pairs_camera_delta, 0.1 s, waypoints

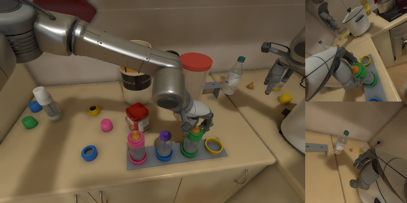R 427 -56 542, 0 74 67, 61 -53 59, 45, tips 14 20 134, 26 81 136, 7 82 135, -11 44 71. L 144 104 508, 0 73 68, -92 27 -29, 47, tips 13 -18 134, 25 -82 135, 7 -81 134, -11 -46 61. Base. Head -8 42. Camera 547, 0 -74 -67

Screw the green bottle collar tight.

R: position x=+0 y=+0 z=+1 rotation rx=+0.2 ry=+0.6 rz=+0.5 grip=+1 thumb thumb_x=+0 thumb_y=+0 thumb_z=+0 index index_x=+0 index_y=+0 index_z=+0 middle middle_x=+0 middle_y=-1 middle_z=+0 ring ring_x=+0 ring_y=+0 ring_z=-2 | L: position x=+0 y=+6 z=+6 rotation rx=-0.3 ry=+0.5 rz=+0.6 grip=-14 thumb thumb_x=+3 thumb_y=-35 thumb_z=-9 index index_x=-1 index_y=+17 index_z=-3 middle middle_x=+0 middle_y=+15 middle_z=-4 ring ring_x=+0 ring_y=+1 ring_z=+0 | base forward=+0 left=+0 turn_left=+0.0 | head pan=+0.1 tilt=-0.1
